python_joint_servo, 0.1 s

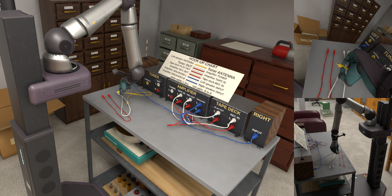R joints 4 62 -9 110 -90 -52 34, 430 74 73, -17 22 -96, 54 83 9, 1, tips 18 35 106, 19 56 108, 6 45 63, -10 43 56, -22 42 51. Torso joints 820. Base. Camera -349 -902 697, 64 62 -46, 72 -69 6
arm.servo_j([0.064, 1.078, -0.153, 1.918, -1.563, -0.903, 0.589])
arm.gripper.move(0.001)
arm.move_thumb(0.018, 0.035, 0.106)
arm.move_index(0.019, 0.056, 0.108)
arm.move_middle(0.006, 0.045, 0.063)
arm.move_ring(-0.010, 0.043, 0.056)
arm.move_little(-0.022, 0.042, 0.051)
torso.move(0.820)
base.move(0.000, 0.000, 0.000)

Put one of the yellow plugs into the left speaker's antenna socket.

arm.servo_j([0.074, 1.060, -0.124, 1.981, -1.424, -0.864, 0.544])
arm.gripper.move(0.000)
arm.move_thumb(0.018, 0.042, 0.102)
arm.move_index(0.020, 0.049, 0.104)
arm.move_ring(-0.011, 0.044, 0.055)
